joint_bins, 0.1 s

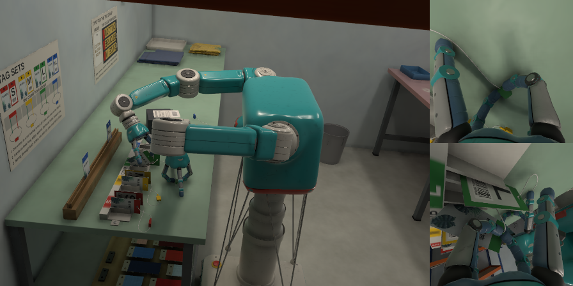R joints 97 10 -87 38 -36 90 57, 459 71 66, -58 39 -72, -75 10 66, 0, tips 0 -6 112, 82 0 119, 0 6 111, -75 0 122. L joints 98 46 -94 122 -91 69 -68, 357 115 -1, 0 -1 -100, -95 -30 1, 10, tips 0 12 110, 92 0 112, 0 -11 110, -92 0 111. Torso joints 314. Base. Camera 227 1302 788, 0 -89 -46, -100 -5 8

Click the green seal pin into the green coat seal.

128 128 128 128 128 128 128 0 128 128 128 128 128 128 128 128 128 128 128 128 129 129 129 129 130 129 128 0 128 128 128 127 128 129 128 128 128 128 128 128 128 128 128 128
